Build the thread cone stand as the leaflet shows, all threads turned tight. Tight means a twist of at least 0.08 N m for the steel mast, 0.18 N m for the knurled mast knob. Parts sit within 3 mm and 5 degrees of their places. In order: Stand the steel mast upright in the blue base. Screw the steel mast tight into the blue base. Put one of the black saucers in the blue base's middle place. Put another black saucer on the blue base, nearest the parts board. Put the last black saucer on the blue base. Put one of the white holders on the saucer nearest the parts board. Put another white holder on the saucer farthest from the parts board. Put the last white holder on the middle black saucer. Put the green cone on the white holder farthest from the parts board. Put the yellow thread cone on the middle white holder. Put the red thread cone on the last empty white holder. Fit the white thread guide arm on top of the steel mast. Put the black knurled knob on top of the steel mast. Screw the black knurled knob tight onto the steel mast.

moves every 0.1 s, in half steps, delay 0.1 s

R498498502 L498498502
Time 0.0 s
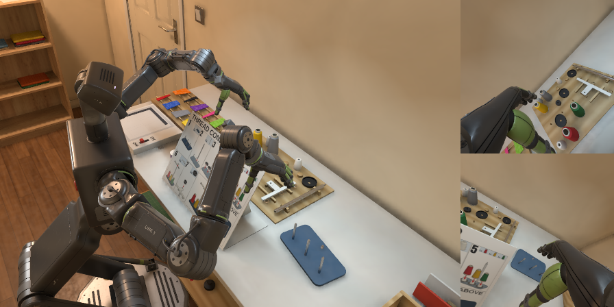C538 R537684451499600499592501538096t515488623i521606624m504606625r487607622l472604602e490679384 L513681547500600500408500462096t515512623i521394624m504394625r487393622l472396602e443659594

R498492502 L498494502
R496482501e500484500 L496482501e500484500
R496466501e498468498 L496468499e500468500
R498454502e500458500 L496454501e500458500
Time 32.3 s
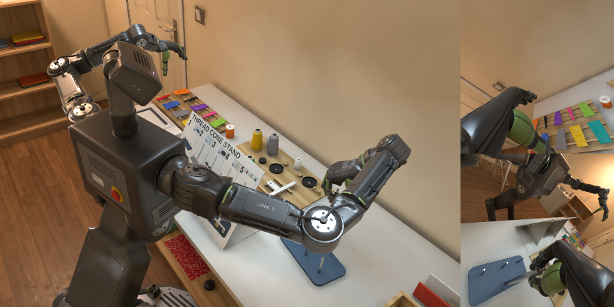C538 R587693449500600500407500537010t515531625i524554626m506557626r490540566l478539560e562664393 L454670614517596520438527426096t515512623i521394624m504394625r487393622l472396602e363656561

Rt502518494i498494496m500495496r500500497l501500497
Rt501513497i498495498m500496498r500500497
R498498499500518500500t501511497i498495498r500500497l501500497
R498496499500548500500m499495498r500500497
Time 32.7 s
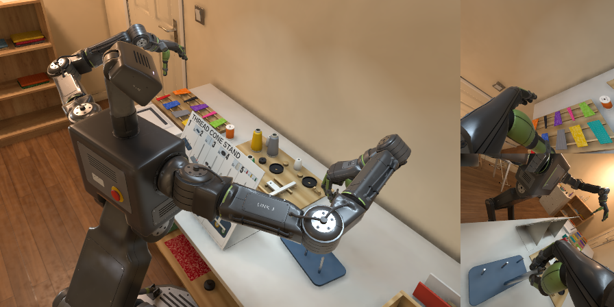C538 R587693448500600500407500538007t515534624i524554625m507557625r490540564l479539557e562664393 L455670614517596520438527426096t515512623i521394624m504394625r487393622l472396602e363656561

R498498499500580500500r500500497l500500498
R500498500500602500500r500500497l500500498
R500498500500614500500
R500498500501616498500t502512496i499492497m500494497r500501497l500501498e436478415
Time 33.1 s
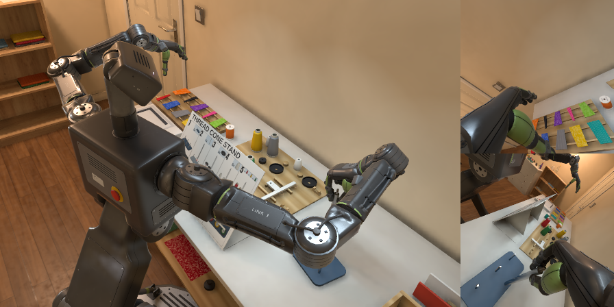C538 R587693449500600499440500580007t514534624i524555626m506557625r490540560l479539554e555662380 L454670613517596520438527426096t515512623i521394624m504394625r487393622l472396602e363656561

R502498501501612498500t502513496i498491497m500493497l500501498
R502498501503606499500t502515495i498491496
R502498501502600501500r499501499l500501499e459482462
R503498499502594501500
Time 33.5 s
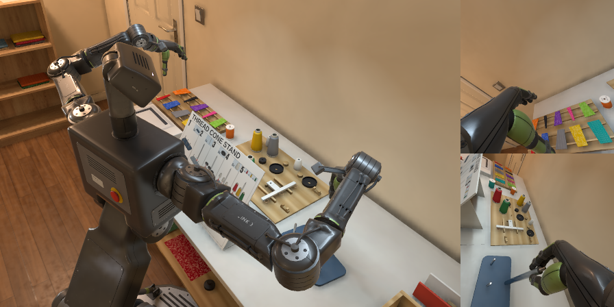C538 R587693449500600499519501598006t515534624i524554626m506557625r490541557l479540552e542657365 L454670614517596520438527426096t515512623i521394624m504394625r487393622l472396602e363657561

R503498499502592501500r500501499l500501499
R503498499500594500500e508500507
R503498497500596500500
R503498497500600500500t503515495r500501499
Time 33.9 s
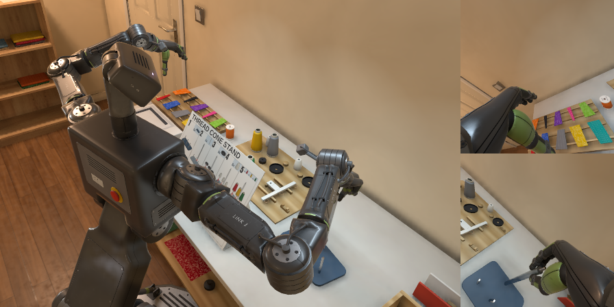C538 R587693449499600500577501564006t514535624i524554625m506557625r490542556l478541551e540655363 L454670614517596520438527426096t515512623i521394624m504394625r487393622l472396602e363656561

R503498497500610500500
R504498495500604500500
R504498495498570499500
R501498496498536499500
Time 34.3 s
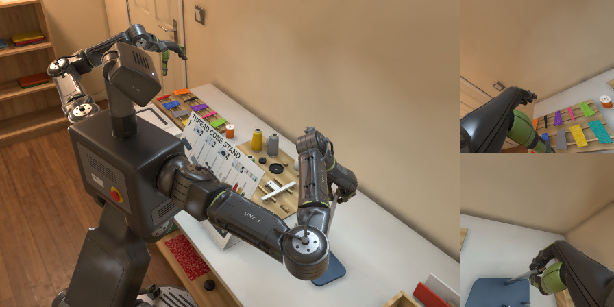C538 R588693449499600501600501493006t515534624i524554625m506556625r490543556l478541551e551661375 L454670614517596520438527426096t515512623i521394624m504394625r487393622l472396602e363656561

R500498494500522500500
R502498494500520500500
R502498494499518502500
R501498496499518502500e511502518
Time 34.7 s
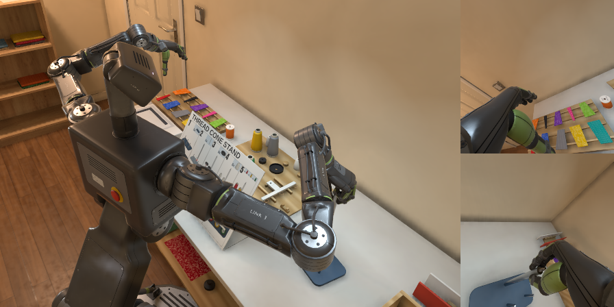C538 R588693449500600500596500471006t515534624i524553625m506556625r490543556l478541551e556664381 L454670614517596520438527426096t515512623i521394624m504394625r487393622l472396602e363656561

R501498496499518502500
R502498494500516500500
R500498494500510500500
Re500482500 Le503500499
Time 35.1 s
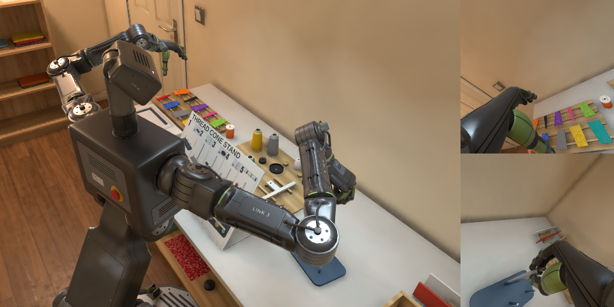C538 R588693449500600500591500459006t515534624i524553625m506556625r490543556l478541551e557664384 L454670614517596520438527426096t515512623i521394624m504394625r487393622l472396602e363656561

hold
hold
hold
R501498496499498502500t501511496i498495498m500496498
R501498498499496502500t500503500i500499500m500499500
